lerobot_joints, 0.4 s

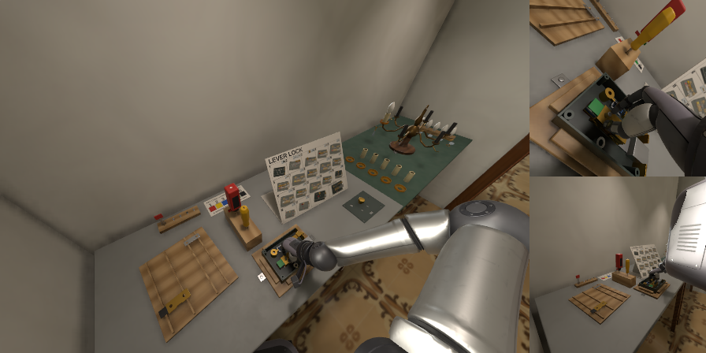R joints 119 58 19 134 12 34 -85, 378 -141 871, -1 3 -100, 91 41 0, 7, tips 13 26 104, 14 54 105, 6 38 53, -9 36 47. Torso joints 826. Base. Camera 132 -17 1505, 72 -13 -68, -17 -98 0
{"j1.pos": 119.5, "j2.pos": 58.3, "j3.pos": 19.1, "j4.pos": 134.3, "j5.pos": 11.8, "j6.pos": 34.1, "j7.pos": -85.0, "grip.pos": 9, "thumb_x.pos": 13.0, "thumb_y.pos": 26.3, "thumb_z.pos": 104.5, "index_x.pos": 13.5, "index_y.pos": 54.3, "index_z.pos": 105.2, "middle_x.pos": 5.7, "middle_y.pos": 37.9, "middle_z.pos": 52.9, "ring_x.pos": -8.5, "ring_y.pos": 35.6, "ring_z.pos": 47.5, "t1.pos": 826.0, "forward.pos": 0.0, "left.pos": 0.0, "turn_left.pos": 0.0}

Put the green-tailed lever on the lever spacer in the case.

{"j1.pos": 119.5, "j2.pos": 58.4, "j3.pos": 19.0, "j4.pos": 134.3, "j5.pos": 11.9, "j6.pos": 34.1, "j7.pos": -85.0, "grip.pos": 20, "thumb_x.pos": 12.8, "thumb_y.pos": 18.9, "thumb_z.pos": 104.4, "index_x.pos": 12.3, "index_y.pos": 59.3, "index_z.pos": 105.2, "middle_x.pos": 5.7, "middle_y.pos": 36.7, "middle_z.pos": 59.5, "ring_x.pos": -8.5, "ring_y.pos": 33.7, "ring_z.pos": 54.2, "t1.pos": 826.1, "forward.pos": 0.1, "left.pos": 0.0, "turn_left.pos": 0.0}
